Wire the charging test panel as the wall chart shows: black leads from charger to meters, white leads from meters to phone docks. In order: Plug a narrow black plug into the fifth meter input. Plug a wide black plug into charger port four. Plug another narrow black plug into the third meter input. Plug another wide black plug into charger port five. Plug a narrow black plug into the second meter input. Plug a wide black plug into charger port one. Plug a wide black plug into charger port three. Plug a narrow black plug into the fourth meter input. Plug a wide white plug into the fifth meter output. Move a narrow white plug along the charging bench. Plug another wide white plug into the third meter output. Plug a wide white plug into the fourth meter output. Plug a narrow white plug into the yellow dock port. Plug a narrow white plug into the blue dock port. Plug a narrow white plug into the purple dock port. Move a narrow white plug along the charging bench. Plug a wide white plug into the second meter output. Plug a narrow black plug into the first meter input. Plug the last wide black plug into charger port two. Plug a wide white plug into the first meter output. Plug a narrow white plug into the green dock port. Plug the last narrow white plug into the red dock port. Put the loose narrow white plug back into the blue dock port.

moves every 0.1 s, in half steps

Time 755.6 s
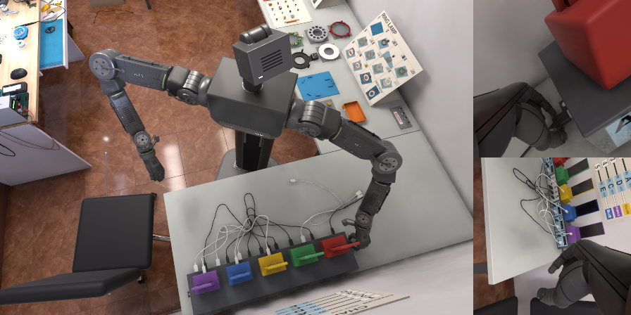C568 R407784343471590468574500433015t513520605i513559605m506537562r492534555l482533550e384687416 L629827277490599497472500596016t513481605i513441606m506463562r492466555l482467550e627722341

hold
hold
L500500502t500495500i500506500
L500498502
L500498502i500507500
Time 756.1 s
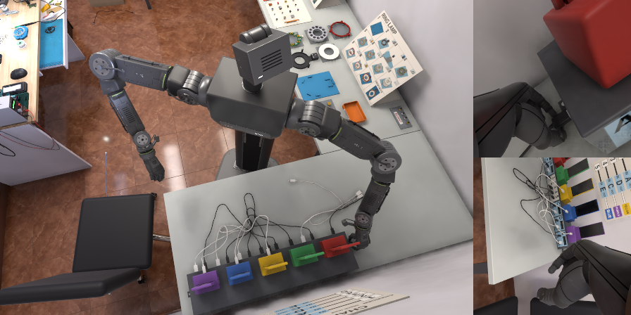C568 R407784343471590468574500433015t513520605i513559605m506537562r492534555l482533550e384687416 L629827277490599497472500596014t513479605i513442606m506463562r492466555l482467550e627722341

L500498502t500496500i501507500
Lt500496500i501507500
Lt500496500i501507500
Lt500496499i501506498
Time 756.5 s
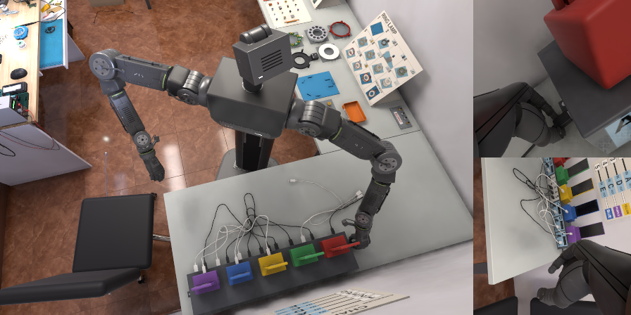C568 R407784343471590468574500433015t513520605i513559605m506537562r492534555l482533550e384687416 L629827277490599497472500596007t513475605i513449607m506463562r492466555l482467550e627722341

Lt501490497i502511496m500500498r500500498l500500498
Lt501485494i502515493m500500497
Lt501485495i502514494r500500498l501500498
Lt501484495i502515494m500500497r500500498l501500498
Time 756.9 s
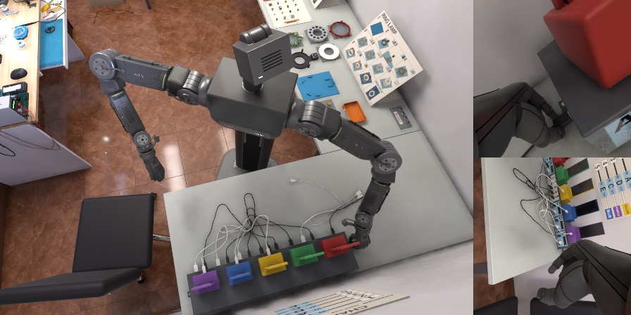C568 R407784343471590468574500433015t513520605i513559605m506537562r492534555l482533550e384687416 L629827277490599497472500596006t513475604i513450605m506463560r492466554l482467548e627722341

Lm500500497r500500498
Lr500500498l500500498
L500496502
L500484502m500500497r500500498l500500498
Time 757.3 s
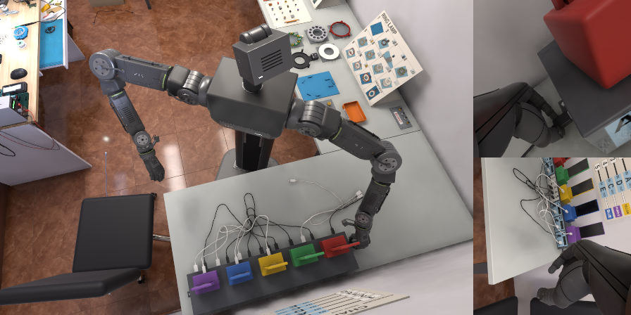C568 R407784343471590468574500433015t513520605i513559605m506537562r492534555l482533550e384687416 L629827277490599497472500596005t513475604i513450605m506463557r492466551l482467546e627722341

L500470502
L498462502
L500462502m500500498r500500498l500499498
L500472502
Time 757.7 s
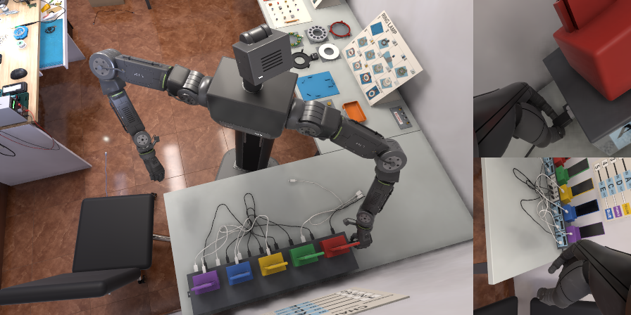C568 R407784343471590468574500433015t513520605i513559605m506537562r492534555l482533550e384687416 L629822277490599497472500596006t513475604i513450605m506463554r492466550l482467545e628716341

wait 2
Lm500499499r500499499l500499500
hold
L500496502
L499480506
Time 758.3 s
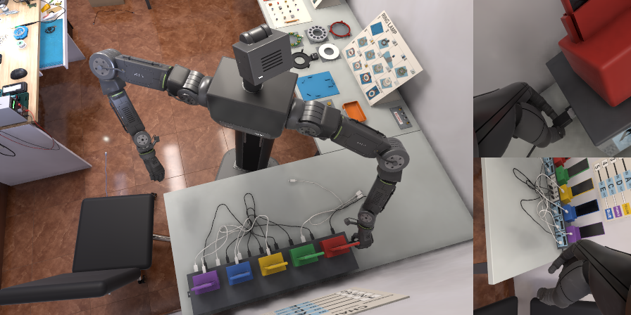C568 R407784343471590468574500433015t513520605i513559605m506537562r492534555l482533550e384687416 L629820277490599497472500596006t513475604i513450605m506462552r492465548l482466543e629714341

L503462514500502500500r499499499l500499499
L510464543500504498500
L517478574
L518494600500506500500
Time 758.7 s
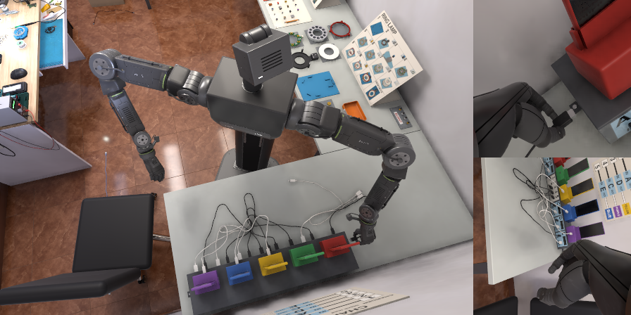C568 R407784343471590468574500433015t513520605i513559605m506537562r492534555l482533550e384687416 L631815282491600497473500596006t513475604i513450605m506462552r491464547l482465542e630706341

L512502614500506502500
L494506617500506502500
L474506617500506502500
L452506607500506502500
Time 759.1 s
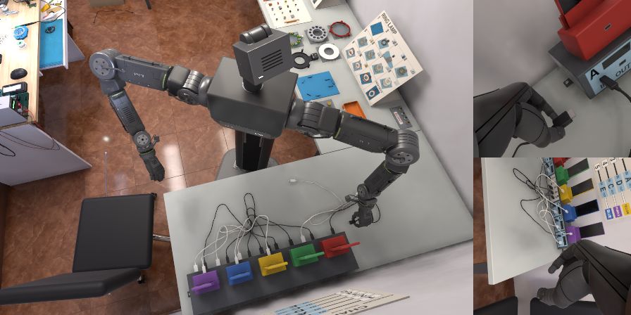C568 R407784343471590468574500433015t513520605i513559605m506537562r492534555l482533550e384687416 L631816302490599497476500597006t513475604i513450605m506462552r491464547l482464542e631700341

L434504599500506500500
L417504587500506500500
L408506581500506500500
L401506568500506502500
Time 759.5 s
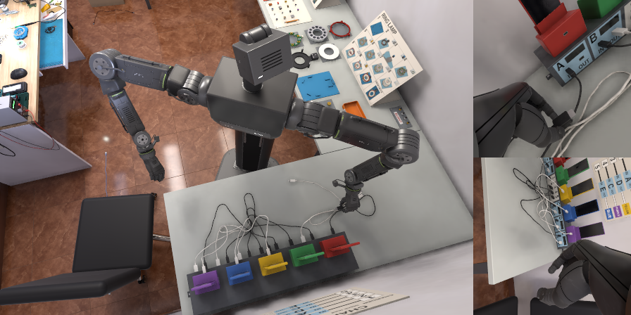C568 R407784343471590468574500433015t513520605i513559605m506537562r492534555l482533550e384687416 L618816317490599497480501598006t513475604i513450605m506462552r491464547l482464542e631701342

L395508559500506502500
L388510544500506502500
L384512531500506500500t503484495i503515495r500499500
L381514515500506500500
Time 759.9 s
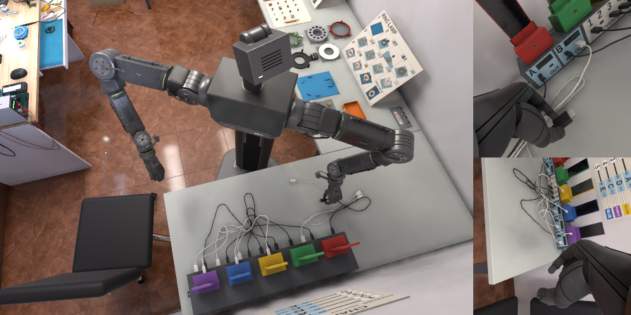C568 R407784343471590468574500433015t513520605i513559605m506537562r492534555l482533550e384687416 L602818325490599498483500598006t513475604i513450605m506462552r491464547l482464542e631708345

L379514507500506500500
L380514501500506502500e485574515
L384514498500506502500
L398518498500506502500
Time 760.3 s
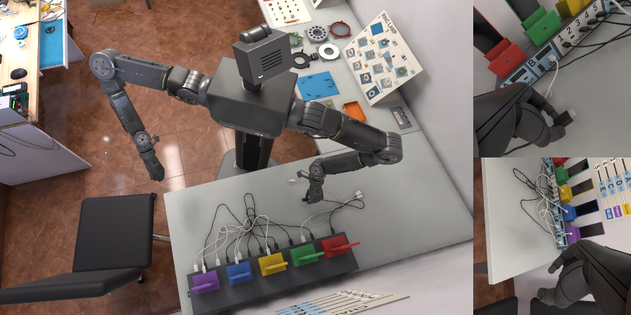C568 R407784343471590468574500433015t513520605i513559605m506537562r492534555l482533550e384687416 L581820327490599498486500599006t514474604i515450606m506462552r491464547l482464542e629720348

L418522498
L451528497500504500500
L476532501
L494526501
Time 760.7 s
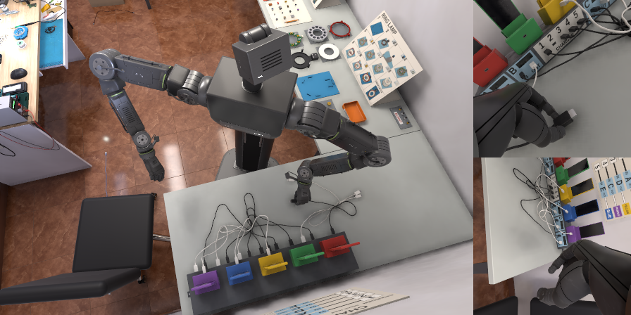C568 R407784343471590468574500433015t513520605i513559605m506537562r492534555l482533550e384687416 L568825326490599499489500599006t514474604i515450606m506462552r491464547l482464542e625731350

hold
hold
hold
Lt502489497i500512496
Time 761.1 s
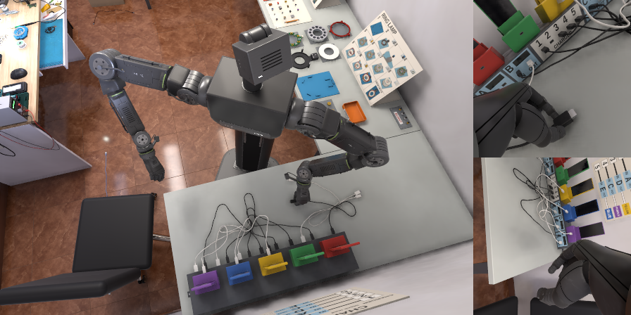C568 R407784343471590468574500433015t513520605i513559605m506537562r492534555l482533550e384687416 L568827326490599499489500599006t514474604i515450606m506462552r491464547l482464542e625732351

L500500500t501496499i500504499
Lt500501500i500499500
Lt500501500i501499500
Lt500502500i501498500
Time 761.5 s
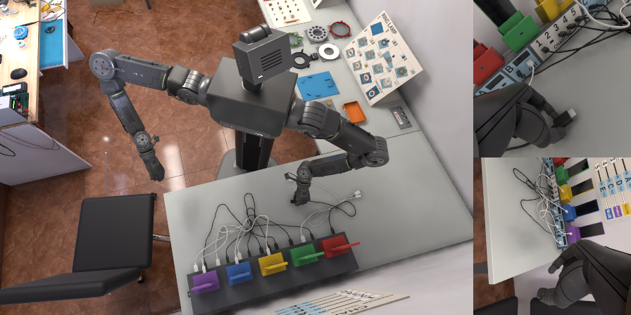C568 R407784343471590468574500433015t513520605i513559605m506537562r492534555l482533550e384687416 L568827326490599499489500599009t514476605i514448606m506462552r491464547l482464542e625732351

Lt500502500i500498500
Lt500505500i500493500m500500502r500501501l500501501
Lt500506500i499490499m500501505r500500503l501503502
Lt499503500i498491499r500501504l500501503
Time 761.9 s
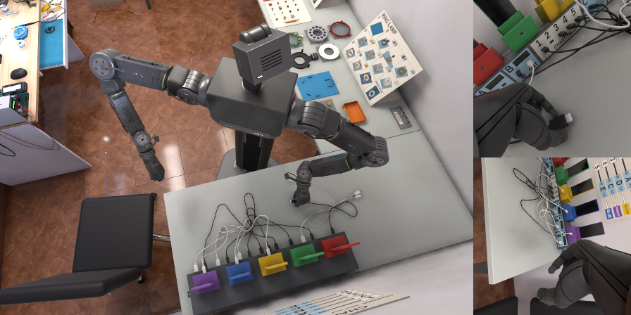C568 R407784343471590468574500433015t513520605i513559605m506537562r492534555l482533550e384687416 L568827326490599499489500599015t514480605i514443606m506462554r491464548l482466543e625732351

Lt499500500i498495499m499500505r500503504l501502503
Li499501500m499500505r500502505l500500505
hold
L500496502m500500502r500499503l500500503
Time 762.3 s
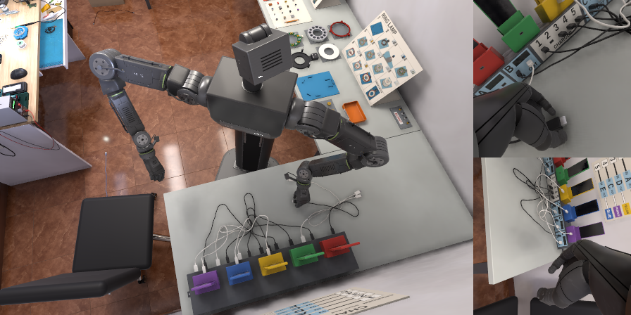C568 R407784343471590468574500433015t513520605i513559605m506537562r492534555l482533550e384687416 L568827326490599499489500599017t513480605i513439605m505463560r491466554l482467548e625732351

L500484502m500500502r500500502
L504468501i500501500
L513458502l501500501
L521456502
